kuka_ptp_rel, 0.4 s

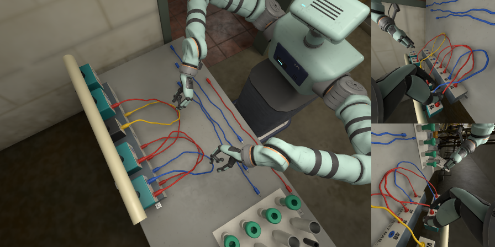R joints 125 61 -92 93 98 -38 -14, 670 -59 248, 69 -5 -72, 16 98 9, 12, tips 13 22 105, 13 56 105, 6 37 62. L joints 124 77 -93 94 117 -48 -40, 666 205 249, 68 19 -71, -16 98 10, 11, tips 13 -23 104, 13 -57 105, 6 -37 63. Torso joints 132. Base. Camera 787 236 912, -15 -30 -94, -87 50 -2

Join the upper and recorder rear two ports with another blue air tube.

R: PTP_REL {A1 3.80, A2 3.71, A3 -5.73, A4 12.04, A5 -20.11, A6 -11.65, A7 36.59}
L: PTP_REL {A1 4.36, A2 5.39, A3 -7.09, A4 13.10, A5 -24.94, A6 -2.63, A7 36.35}
L: GRIP(11.7)
